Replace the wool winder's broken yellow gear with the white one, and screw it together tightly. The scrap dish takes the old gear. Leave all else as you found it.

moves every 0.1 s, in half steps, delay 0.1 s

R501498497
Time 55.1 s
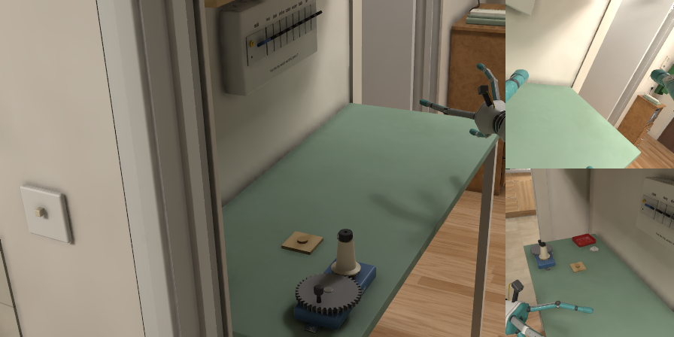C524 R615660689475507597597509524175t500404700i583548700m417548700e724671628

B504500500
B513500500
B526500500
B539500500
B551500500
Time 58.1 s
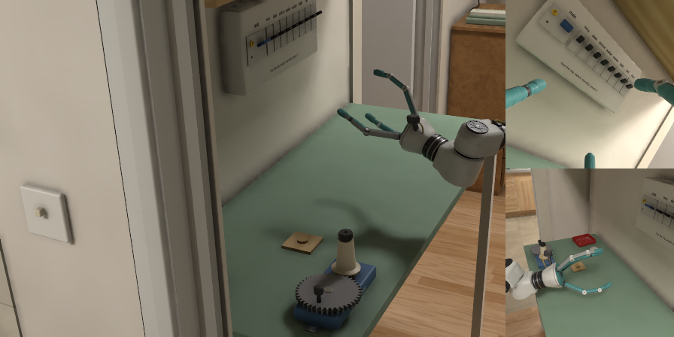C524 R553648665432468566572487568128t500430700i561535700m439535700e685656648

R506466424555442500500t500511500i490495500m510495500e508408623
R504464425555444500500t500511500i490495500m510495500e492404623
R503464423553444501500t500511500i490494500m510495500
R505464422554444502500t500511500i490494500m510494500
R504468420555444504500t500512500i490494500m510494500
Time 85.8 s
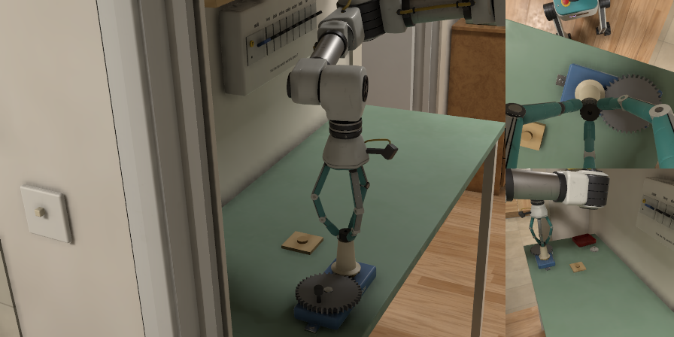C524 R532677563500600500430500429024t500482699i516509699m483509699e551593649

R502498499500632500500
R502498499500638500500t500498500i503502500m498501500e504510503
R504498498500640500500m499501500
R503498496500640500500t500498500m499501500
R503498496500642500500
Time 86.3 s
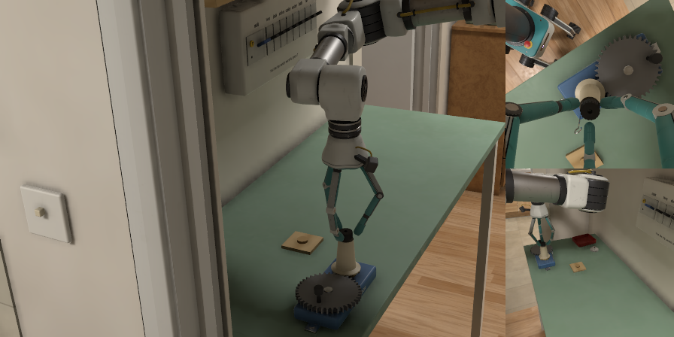C524 R531677563500600500401500512032t500478699i520511699m480511699e552595649

R501498497500642500500
R502498499501640502500t500499500
R504498498501640502500
R504498498501640502500
R503498496500642500500
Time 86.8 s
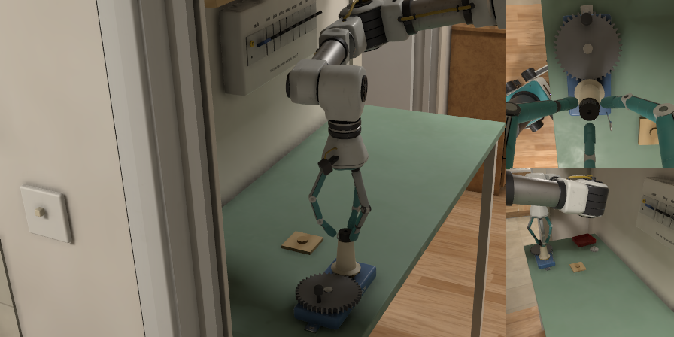C524 R531677563500600500451500587034t500476699i520512699m480512699e552599649

R501498497500640500500
R502498499500640500500
R502498499501640502500
R504500498501642502500
R503498496501642502500
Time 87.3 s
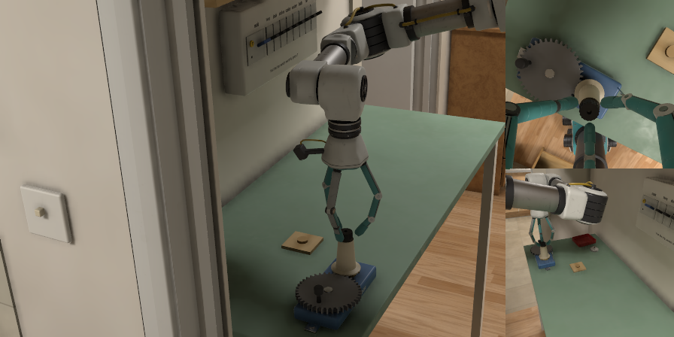C524 R531677563500600500560500580035t500476699i520512699m480512699e554604649

R503498496500640500500
R503498496500640500500
R502498499500640500500
R504498498500642500500
R502498499500642500500
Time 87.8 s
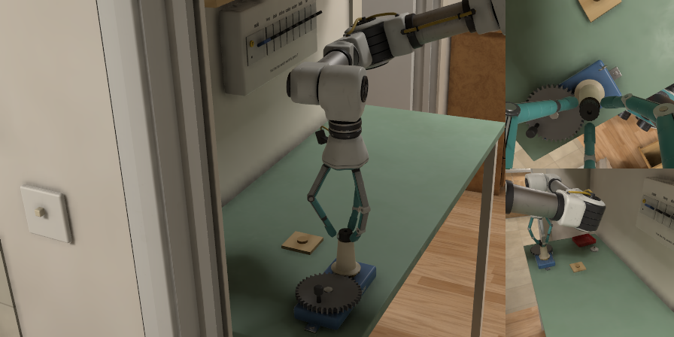C524 R532677563500600500599500488035t500476699i520512699m480512699e555609648

R504498498500640500500
R502498499500640500500e508522498
R501498497501640502500
R501498497500634500500
R503498496500594500500
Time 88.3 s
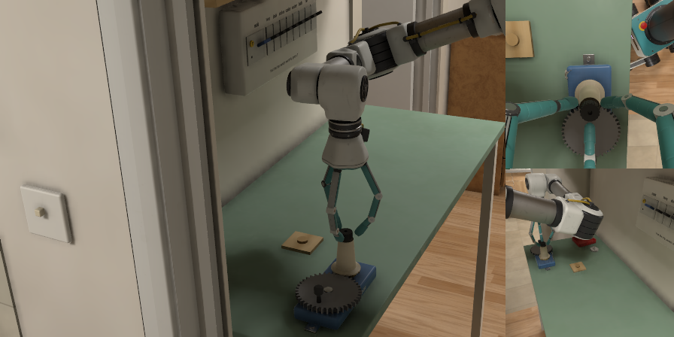C524 R531677563500600500539500408035t500476699i520512699m480512699e557615648

R503498496500550500500
hold
hold
R502498499
hold
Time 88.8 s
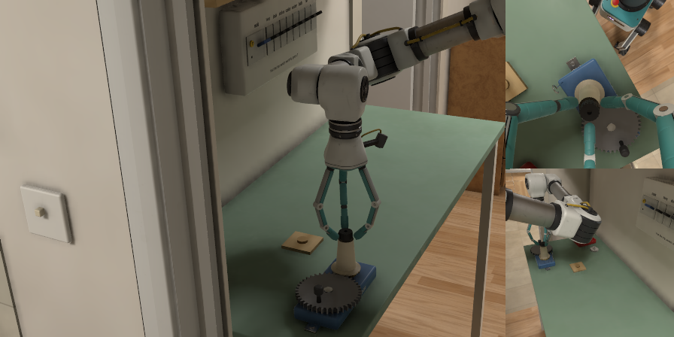C524 R531677563500600500498500400035t500476699i520512699m480512699e558618647

hold
hold
R502498499
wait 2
R502498499500498500500t500504500i496498500m505497500
R502498499500494500500t500509500i492495500m509495500
R504498498500492500500t500510500m504498500
R504498498500482500500t500503501i501500500
R504498498500448500500t500499500i498499499m503498499
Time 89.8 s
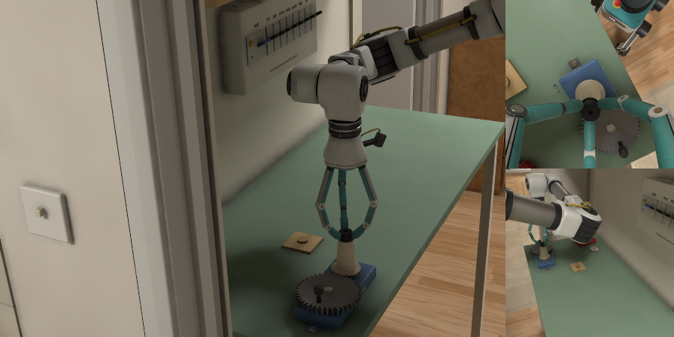C524 R531677563500600500502500400023t500484699i516509700m484509700e558618647

R501498497500408500500t500505498i491495497m512494496
R501498497501380502500t500511496i484491495m517490494
R501498497501370502500t500510497i487492496m516493495
R504498498501366502500
R502498499502366499500
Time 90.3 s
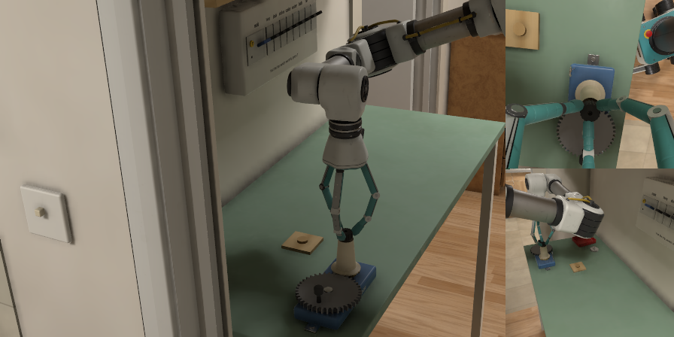C524 R531677563499600500567500426020t500484699i514508699m484507699e557613648

R502498499502366499500
R504498498500366500500
R504498498500366500500
R504498498500366500500
R504498498500366500500t500511497i487493495m518493494
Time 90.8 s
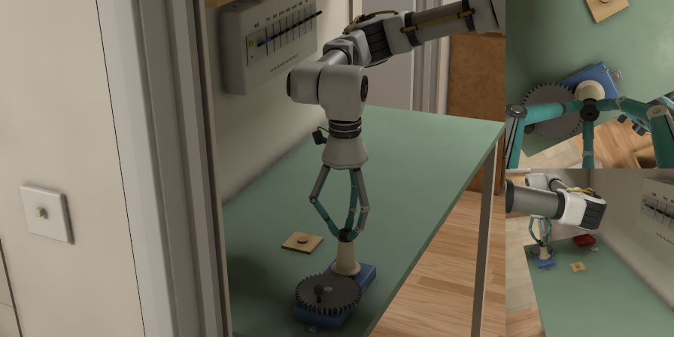C524 R531677563500600500599500517020t500484699i514507699m484507700e555608649

R504498498500366500500t500512496i485492494m520492493
R504498498500366500500t500514495i483491493m522491492
R504498500500366500500
R504498500500366500500
R504498500500366500500
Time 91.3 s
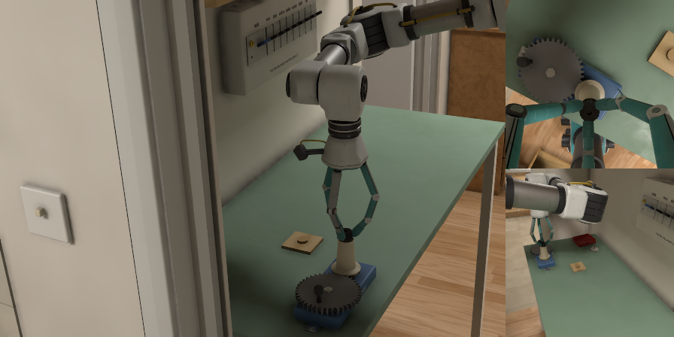C524 R531677563500600500540500592019t500484699i514507699m485507699e553603649

R504498500501366502500
R503498501501366502500
R503498501500366500500
R503498501502366499500i481493493m520491492
R503498501502366499500
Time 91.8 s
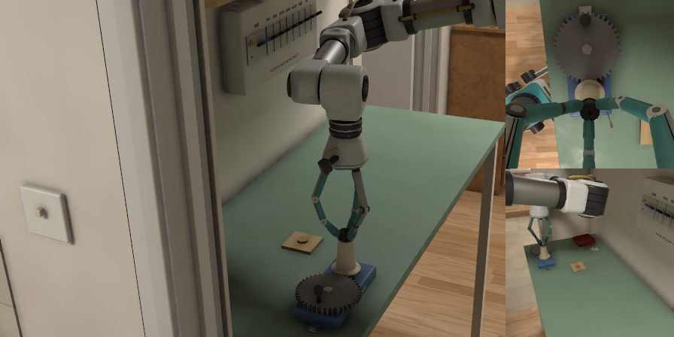C524 R531677563500600500445500583019t500484699i515506699m486507699e552599649

R503498501500366500500
R501498502500366500500
R501498502500366500500
R500498500501366502500t500513496m519489492
R500498500501366502500
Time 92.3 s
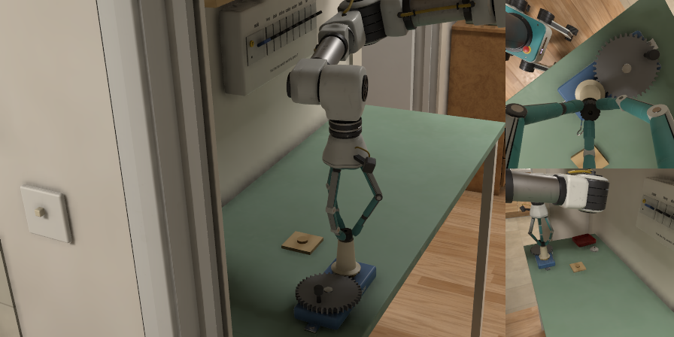C524 R532677563500600500400500499019t500484698i515507699m486507699e552595649

R500498500501366502500
R500498500502372499500
R500498500502410499500
R500498500502452499500
hold
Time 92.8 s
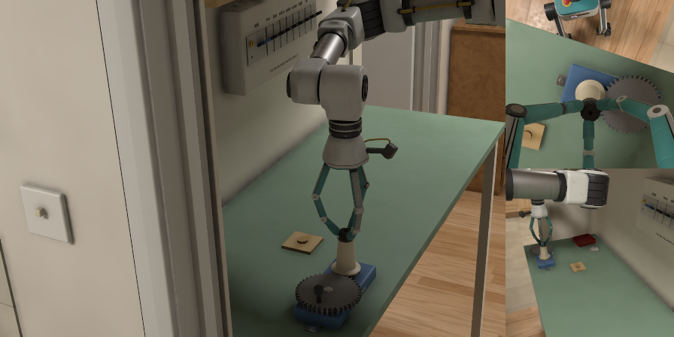C524 R532677563500600500436500423019t500484698i514508699m485507699e551593649

hold
hold
R500498500500504500500t500509497i485493494m515492494
R500498500501508502500t500503499i495498498m505497498
R500498500501526502500t500499500i501500500m499500500
R501498497501548502500t500499500i501501500m499500500
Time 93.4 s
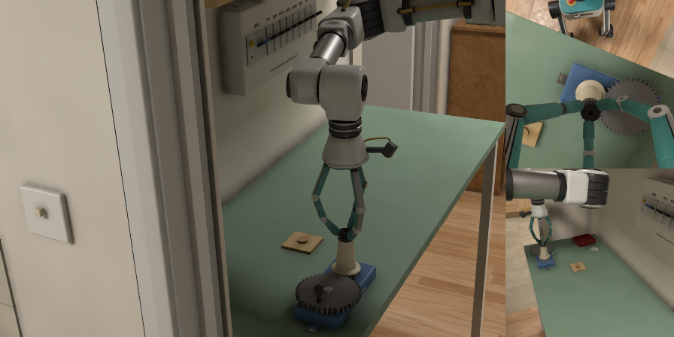C524 R532677563500600500438500421020t500484698i515508699m485507699e551592649

R501498497500584500500t500498500i501501500m498500500
R501500497500614500500t500498500i500502500m498501500
R502500499500634500500t500495500i503503500m495503500
R502498499500642500500m496503500
R501496497500644500500t500497501e504512503
